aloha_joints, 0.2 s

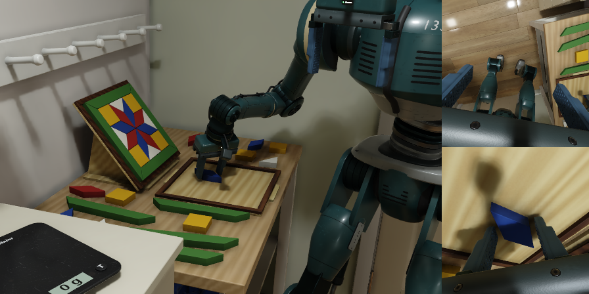R joints -33 32 19 128 19 -106 -68, 200 -443 29, -11 -32 -94, 94 -33 0, 53. L joints 121 20 -93 91 119 -97 72, 415 38 415, 0 0 -100, 0 -100 0, 110. Torso joints 389. Base. Camera 1130 409 567, -71 -62 -35, -67 74 4
[2.108, 0.345, -1.621, 1.583, 2.080, -1.695, 1.259, 1.00, -0.576, 0.561, 0.329, 2.237, 0.328, -1.858, -1.187, 0.48, 0.389, 0.000, 0.000, 0.000]

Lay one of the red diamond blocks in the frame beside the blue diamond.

[2.108, 0.345, -1.621, 1.584, 2.080, -1.695, 1.259, 1.00, -0.581, 0.564, 0.345, 2.254, 0.339, -1.873, -1.189, 0.48, 0.389, 0.000, 0.000, 0.000]
